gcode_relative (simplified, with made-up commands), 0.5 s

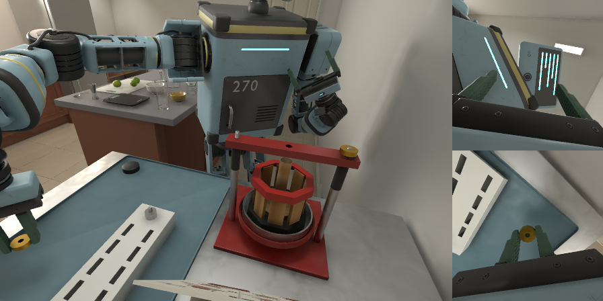R 437 -629 988, 0 0 -100, 23 -97 0, 29. L 193 113 1234, -18 -58 79, 57 59 56, 110. Base. Camera 803 -381 1337, -81 30 -50, 33 94 3

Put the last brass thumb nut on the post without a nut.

T1 G91 G1 X-0.5 Y38.1 Z22.5 A0.1 B0.3 C20.8 S17.1
